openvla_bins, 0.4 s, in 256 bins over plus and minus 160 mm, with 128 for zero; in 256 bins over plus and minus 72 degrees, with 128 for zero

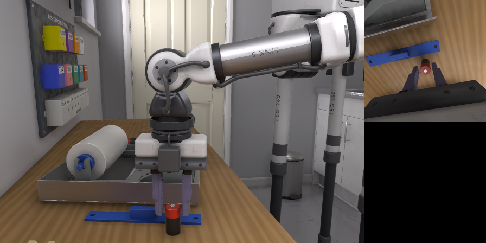R -16 142 499, 1 98 19, 100 1 -7, 33. Base. Camera 278, -1 -98 -19

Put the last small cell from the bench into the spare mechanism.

128 128 128 128 128 128 61 128 128 128
